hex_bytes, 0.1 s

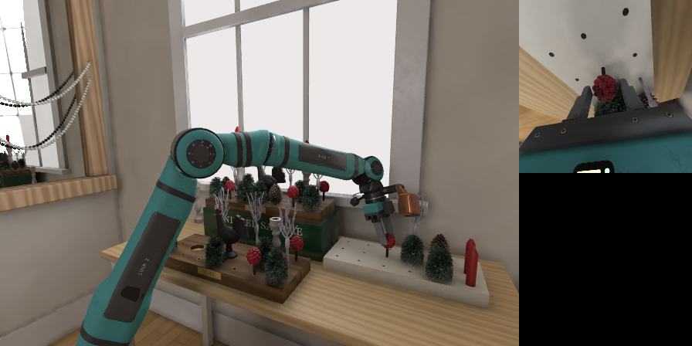R 398 347 854, 24 94 -25, 71 1 71, 51. Camera 445, 0 15 99, 100 2 0

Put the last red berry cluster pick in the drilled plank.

800800800800800800AA7
